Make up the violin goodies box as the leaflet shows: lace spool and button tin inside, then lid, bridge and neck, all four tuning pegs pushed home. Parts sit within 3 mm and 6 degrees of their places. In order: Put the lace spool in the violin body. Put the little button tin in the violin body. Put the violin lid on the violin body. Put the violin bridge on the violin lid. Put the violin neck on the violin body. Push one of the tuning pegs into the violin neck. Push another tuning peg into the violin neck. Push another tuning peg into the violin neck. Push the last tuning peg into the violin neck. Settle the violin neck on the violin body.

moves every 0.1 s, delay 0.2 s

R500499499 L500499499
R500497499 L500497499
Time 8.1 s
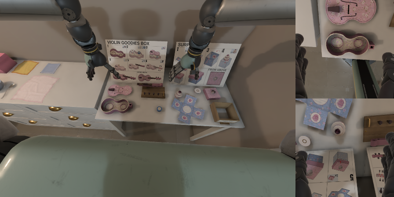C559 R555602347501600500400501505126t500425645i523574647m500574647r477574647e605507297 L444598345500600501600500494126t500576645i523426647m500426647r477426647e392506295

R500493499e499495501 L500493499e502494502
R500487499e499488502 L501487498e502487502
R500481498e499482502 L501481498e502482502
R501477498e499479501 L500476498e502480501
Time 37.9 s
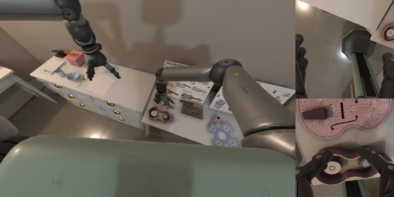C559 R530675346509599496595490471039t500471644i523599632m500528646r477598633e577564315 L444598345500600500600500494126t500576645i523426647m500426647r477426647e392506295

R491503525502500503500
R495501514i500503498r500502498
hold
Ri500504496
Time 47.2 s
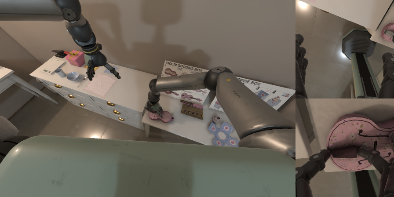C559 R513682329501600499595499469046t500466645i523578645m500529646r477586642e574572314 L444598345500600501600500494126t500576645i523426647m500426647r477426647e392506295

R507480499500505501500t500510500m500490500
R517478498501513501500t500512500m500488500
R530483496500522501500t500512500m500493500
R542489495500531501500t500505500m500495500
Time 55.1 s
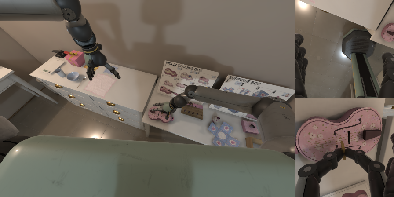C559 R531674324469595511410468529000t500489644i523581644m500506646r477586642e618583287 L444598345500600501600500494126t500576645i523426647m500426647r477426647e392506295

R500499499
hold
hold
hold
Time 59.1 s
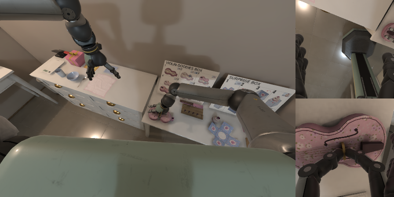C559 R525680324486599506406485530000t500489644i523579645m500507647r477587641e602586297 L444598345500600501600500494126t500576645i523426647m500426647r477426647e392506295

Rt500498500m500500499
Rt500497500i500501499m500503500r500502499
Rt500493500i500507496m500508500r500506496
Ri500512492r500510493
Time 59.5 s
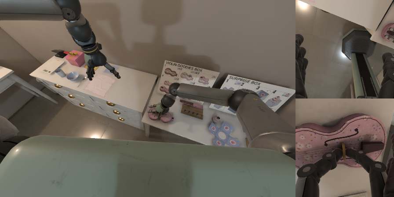C559 R525680324486599506406485531003t500487645i523581644m500508646r477586642e602586297 L444598345500600500600500494126t500576645i523426647m500426647r477426647e392506295

Rt500497500i500513491m500505500r500507495
Ri500513491r500506495
Ri500511492r500506495
Rr500508494
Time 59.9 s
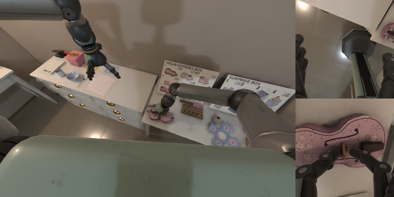C559 R525680324486599506406485531015t500482645i523591638m500515647r477593637e602586297 L444598345500600501600500494126t500576645i523426647m500426647r477426647e392506295

Ri500504497
Rr500504497
R500498499t500499500m500502500
R500491499t500495500m500505500
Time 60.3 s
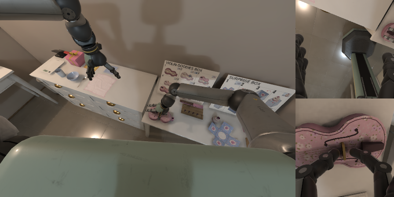C559 R525680324486599506406485531016t500482645i523602629m500516647r477601631e602586297 L444598345500600501600500494126t500576645i523426647m500426647r477426647e392506295

R501482499t500493500i500501499m500507500
R503478500500498500500m500506500
R506477501500495499500
R519481507501487498500
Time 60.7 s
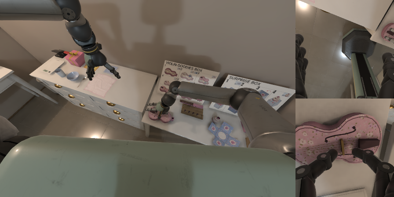C559 R526675324486599506406485530025t500478645i523601630m500521647r477602629e603585298 L444598345500600500600500494126t500576645i523426647m500426647r477426647e392506295

R535487513502478497500e519478498
R547493518502469496500
R552498521503463495500
R554502521503459495500
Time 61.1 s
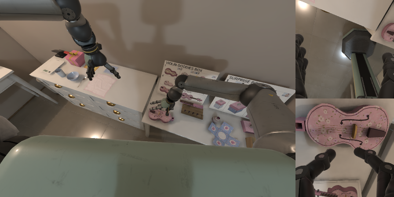C559 R534669327488599505401487511030t500475645i523601630m500523647r477603629e609578298 L444598345500600500600500494126t500576645i523426647m500426647r477426647e392506295

R554504520502456495500
R553504520501456495500
R552504520501458495500
R550504520501461496500e504484502
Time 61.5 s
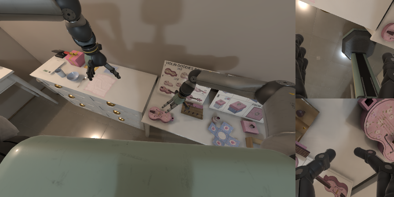C559 R559670338494600502416496446030t500475645i523601630m500523647r477603629e617570295 L444598345500600501600500494126t500576645i523426647m500426647r477426647e391506295

R547503518500466497500e502486503
R540502515500475497500e501493501
R531502511500483498500
R517500506500491499500
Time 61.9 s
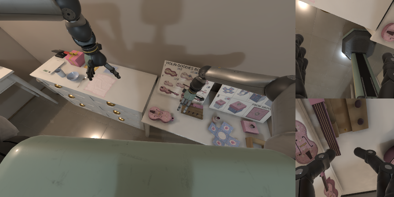C559 R581671347498600500456499410030t500475645i523601630m500523647r477603629e620563294 L444598345500600501600500494126t500576645i523426647m500426647r477426647e391506295

hold
hold
hold
hold
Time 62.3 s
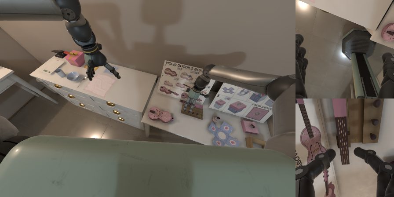C559 R587672349499600500467499406030t500475645i523601630m500523647r477603629e620563294 L444598345500600501600500494126t500576645i523426647m500426647r477426647e391506295

hold
R498509500501499499500
R497519501
R498521501
R499517500
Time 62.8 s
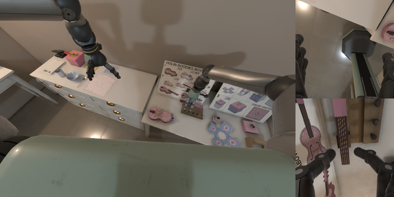C559 R587673349500600500467500406030t500475645i523601630m500523647r477603629e619563294 L444598345500600501600500494126t500576645i523426647m500426647r477426647e391506295

R499512499
R500509498
R500504499
hold
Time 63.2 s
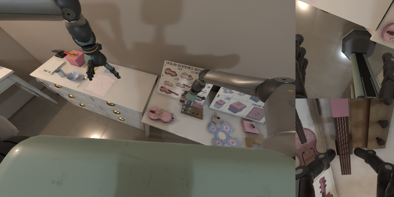C559 R586681350500600500467500405030t500475645i523601630m500523647r477603629e616568295 L444598345500600500600500494126t500576645i523426647m500426647r477426647e391506295

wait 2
R500499499
Rt500503500m500496500
Rt500507500m500493500
Rt500505500m500495500
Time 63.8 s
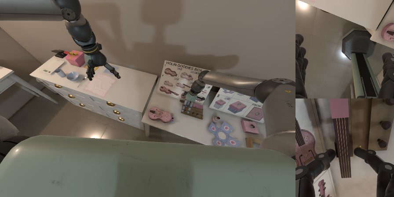C559 R586683350500600501467501405030t500475645i523601630m500523647r477603629e616569296 L444598345500600501600500494126t500576645i523426647m500426647r477426647e391506295

Rt500505500m500495500
Rt500505500m500495500
hold
Rt500507498i500500499m500489496r500498502
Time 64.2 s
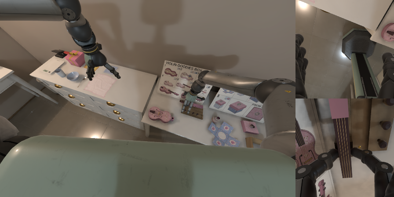C559 R586683350500600501467501405018t500481645i523601630m500517647r477603629e616569296 L444598345500600501600500494126t500576645i523426647m500426647r477426647e391506295

Rt500514494i500497502m500478489r500495504
Rt500517492i500494505m500472485r500494505
Rt500514493i500494505m500475487r500494505
Rt500514494i500496503m500473487r500494505
Rt500514494i500496502m500472486r500494505
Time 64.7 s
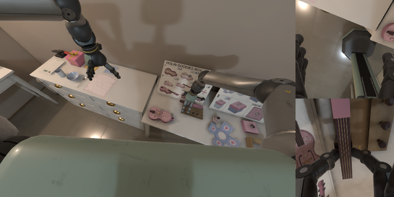C559 R586683350500600500467501405013t500485644i523595635m500515647r477598633e616569296 L444598345500600501600500494126t500576645i523426647m500426647r477426647e391506295

Rt500515494i500497502m500471485r500493505
R500494500i500496502
R500484500i500494503
R500477499i500495503r500498501
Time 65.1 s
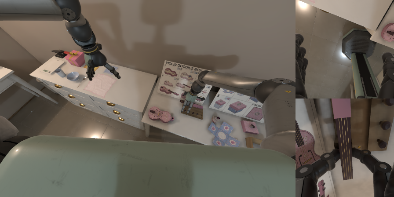C559 R586683350500600500467501405012t500486643i523590639m500515647r477592638e616569296 L444598345500600501600500494126t500576645i523426647m500426647r477426647e391506295

R499475498t500514494i500494503m500473487r500498501
R492479492499499500500i500495503m500474487r500497501
R480481481498499499500i500496502r500496502
R466487470497500498500i500497501m500475488r500496502
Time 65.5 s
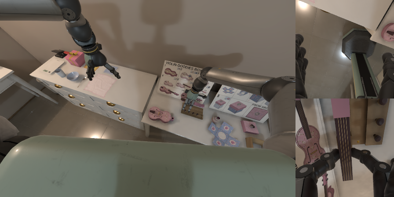C559 R586675350500600501467501405012t500485644i523584642m500514646r477588641e619565295 L444598345500600500600500494126t500576645i523426647m500426647r477426647e391506295

R456494461496500497500i500499500r500495503e488502510
R453500458496499497500t500514495i500498500e483505513
R456502461496499497500e481508513
R463504466497500498500e481509512
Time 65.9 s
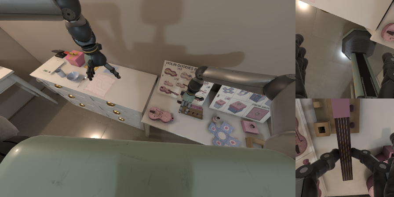C559 R573669338503600497468498405012t500485644i523579645m500514646r477583643e618563296 L444598345500600500600500494126t500576645i523426647m500426647r477426647e391506295

R469503472498500499500e481503513
R480502480t500513495m500476489e484497512
R492500491499500500500t500512495m500477489
Rm500478490
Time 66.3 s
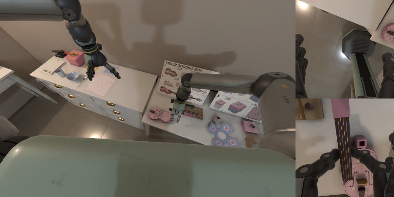C559 R558671325506600493468496405012t500485644i523578645m500514646r477580645e611566301 L444598345500600500600500494126t500576645i523426647m500426647r477426647e392506295

hold
Rm500479490
R499501495
R497502489499500501500t500511495
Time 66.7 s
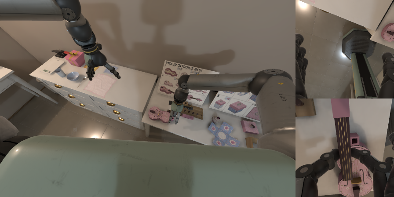C559 R555671321507599492468495405012t500485644i523578645m500514646r477580645e609564302 L444598345500600501600500494126t500576645i523426647m500426647r477426647e392506295

R497504486
R498505488
R498505490500501500500t500512495m500478489
R499505494t500513495m500476489
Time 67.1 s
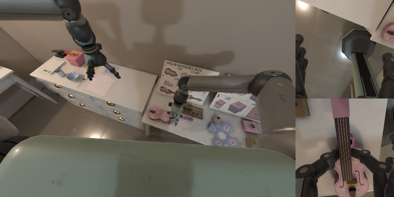C559 R554672318506599491468494405012t500484644i523578645m500514646r477580645e610566302 L444598345500600501600500494126t500576645i523426647m500426647r477426647e392506295

R500504497
R500503499t500514494m500476488
R500502499
R500502499
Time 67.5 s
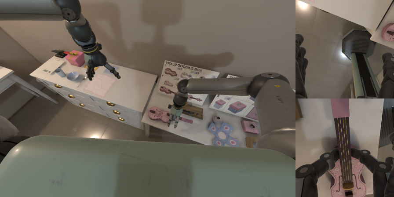C559 R553675315506599491468493406012t500484644i523578645m500514646r477580645e609568301 L444598345500600501600500494126t500576645i523426647m500426647r477426647e392506295

R500502499
R500502499
R501502499
hold
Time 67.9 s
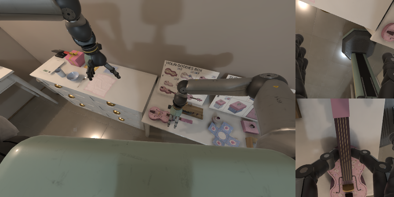C559 R553676315506599491468494406012t500484644i523578645m500514646r477580645e609568301 L444598345500600501600500494126t500576645i523426647m500426647r477426647e392506295

hold
R500499499
hold
R500501499
R500504499499500499500
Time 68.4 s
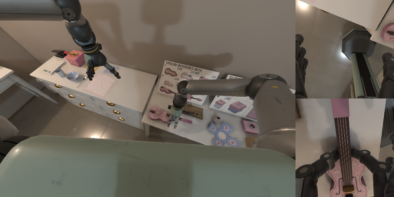C559 R553677315506599491468494406012t500484644i523578645m500514646r477580645e609569301 L444598345500600501600500494126t500576645i523426647m500426647r477426647e392506295

R500507499
R500509499
R501509499
R501507499
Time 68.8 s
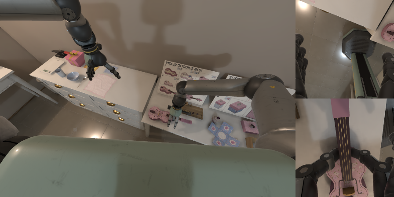C559 R553678315507599490467493406012t500485644i523578645m500514646r477580645e608570302 L444598345500600501600500494126t500576645i523426647m500426647r477426647e392506295

R501505499501500501500
R500503499
hold
hold
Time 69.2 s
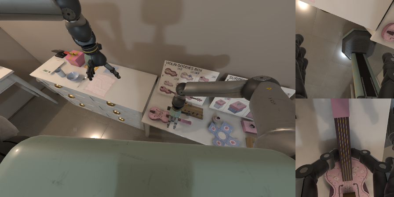C559 R553682315506599491467493406012t500485644i523578645m500514646r477580645e607572301 L444598345500600501600500494126t500576645i523426647m500426647r477426647e392506295

Rt500510496m500481492
Rt500504499m500493498
Rt500499500m500501500
hold
Rt500499500
Rm500500499
Rt500497500i500503499m500503500r500503499
Rt500494500i500510495m500506500r500509495
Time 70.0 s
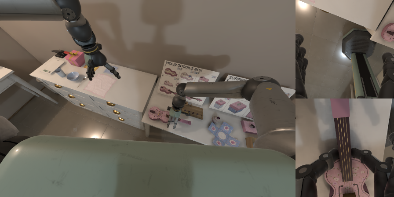C559 R553682316506599491468493406016t500483644i523578645m500516646r477580645e607572301 L444598345500600500600500494126t500576645i523426647m500426647r477426647e392506295

Rt500493500i500514493r500511493
Rt500496500i500514492r500515489
Ri500513491r500512491
Ri500511492r500510492
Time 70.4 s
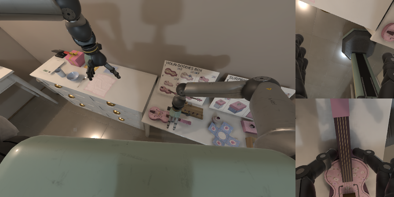C559 R553682315506599491468493406026t500477644i523589639m500521646r477589640e607572301 L444598345500600501600500494126t500576645i523426647m500426647r477426647e392506295

Ri500508494r500506495
hold
hold
R501490499t500502500i500501499m500497500r500501499
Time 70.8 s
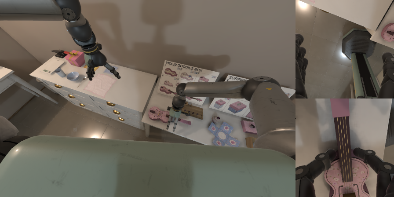C559 R553682315506599491468493406028t500477644i523601631m500522646r477601631e607572301 L444598345500600501600500494126t500576645i523426647m500426647r477426647e392506295

R501481499i500501499m500496499
R502478499501505501500t500509498i500498501m500486496r500496503
R505479500503512503500t500501500i500501499m500499500r500501500
R513484500505521504500t500504499i500501499m500494499r500500501
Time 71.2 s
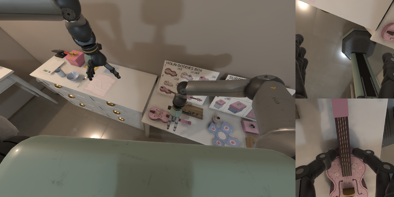C559 R553677315506599491467494406023t500478644i523601630m500519646r477602629e609570301 L444598345500600500600500494126t500576645i523426647m500426647r477426647e392506295

R520490501507529506500t500498501m500505502r500502498e535494472
R525494502507536509500i500504496e540495462
R526497502507541511500r500501499e541497455
R526499502506543513500r500504496e539498450
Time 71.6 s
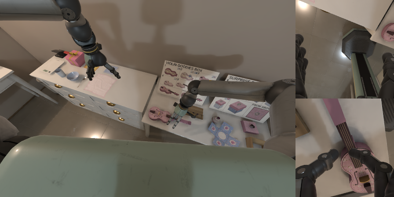C559 R559672316496600499436497423017t500481644i523599632m500516645r477601631e620566293 L444598345500600500600500494126t500576645i523426647m500426647r477426647e392506295

R525500501505542515500i500503498r500504496e532498450
R523500502503541516500
R522501502501541518500i500503497r500504496
R522501502500541520500r500504496
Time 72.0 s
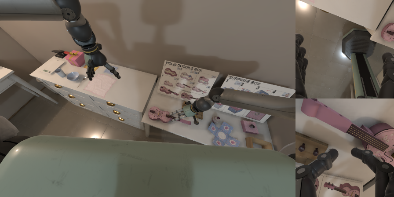C559 R570671318480597515404484476021t500480645i523600631m500518646r477600632e636565272 L444598345500600501600500494126t500576645i523426647m500426647r477426647e391506295

R522502501498540521500
R521502501496538523500
R521502502495537524500
R521502502494536526500
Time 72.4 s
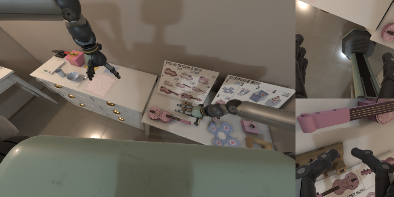C559 R579672320465589529417456535021t500480645i523603629m500518646r477600632e644563254 L444598345500600501600500494126t500576645i523426647m500426647r477426647e391506296

R521503501493535528500
R521503501491533528500
R522502502490532529500
R523503502488530531500
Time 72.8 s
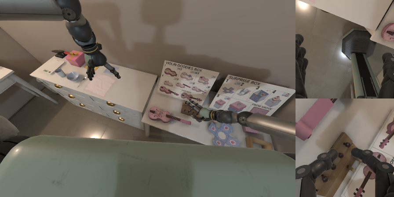C559 R588673321451576543469439573021t500480645i523603629m500518646r477600632e647562244 L444598345500600501600500494126t500576645i523426647m500426647r477426647e391506296

R524503502487528532500
R523503502487525531500
R523503502488522529500e496515505
R521503502489518526500
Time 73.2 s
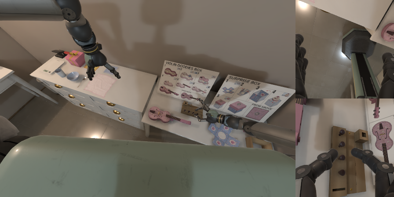C559 R598674323441560554531455584021t500480645i523603629m500518646r477600632e646564241 L444598345500600501600500494126t500576645i523426647m500426647r477426647e391506296

R517501502491513520500
R510501500494507512500
hold
hold
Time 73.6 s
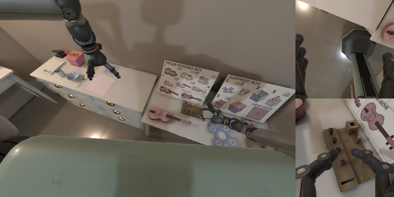C559 R607675324435547560561485578021t500480645i523603629m500518646r477600632e644570242 L444597345500600501600500494126t500576645i523426647m500426647r477426647e391506295

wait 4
R499499500
hold
hold
hold
R498509498501501500500
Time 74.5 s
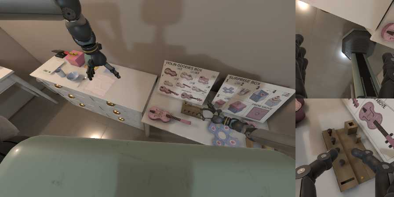C559 R607675324435547560562486577021t500480645i523603629m500518646r477600632e644572242 L444597345500600501600500494126t500576645i523426647m500426647r477426647e391506296

R497519498501502500500
R497521498
R499517499
R499514499
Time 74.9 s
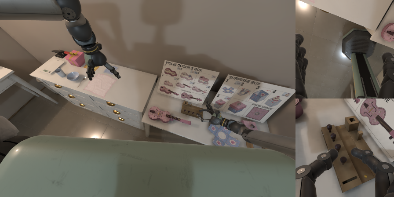C559 R606681324436546561563486576021t500480645i523603629m500518646r477600632e643576243 L444597345500600501600500494126t500576645i523426647m500426647r477426647e391506296

R498510499
R499505499
hold
hold
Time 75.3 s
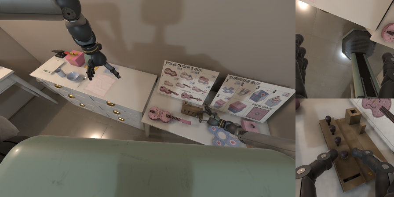C559 R606686324436546561563486576021t500480645i523603629m500518646r477600632e640582245 L444597345500600501600500494126t500576645i523426647m500426647r477426647e391506296

hold
Rt500503500m500497500r500503497
Rt500504500m500496500
Rt500504500m500496500
Rt500504500m500496500
Rt500504500m500496500
